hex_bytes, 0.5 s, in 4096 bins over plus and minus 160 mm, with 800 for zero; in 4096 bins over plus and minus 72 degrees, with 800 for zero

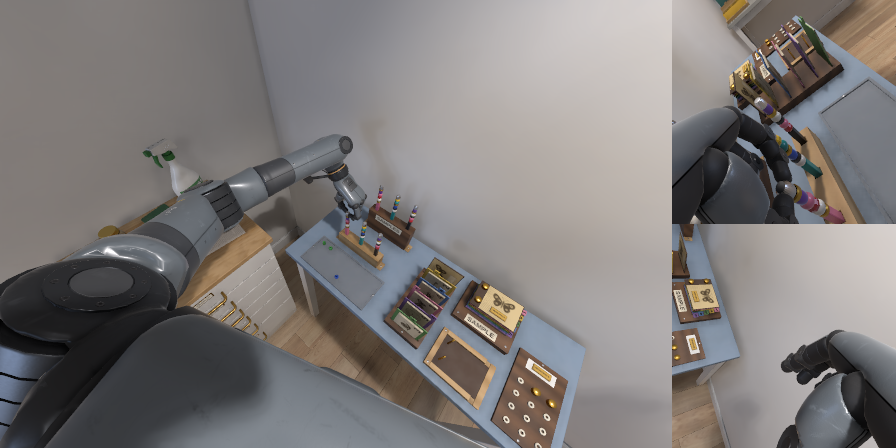R 708 198 -139, 2 96 -28, 13 28 95, 96, tips 17 -13 122, 29 106 123, 6 107 125, -18 107 121. L 44 601 495, 1 100 2, -78 -1 63, 1, tips 17 -33 107, 25 -56 108, 6 -44 64, -13 -42 57. Base. Head 22 53. Camera 1559, 0 80 60, 100 0 0

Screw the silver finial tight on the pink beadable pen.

8008008008008008000008008008008008008008008008008008008008107EA7F380B8009ADFFF800800800800800800800800800800800800800800800800800
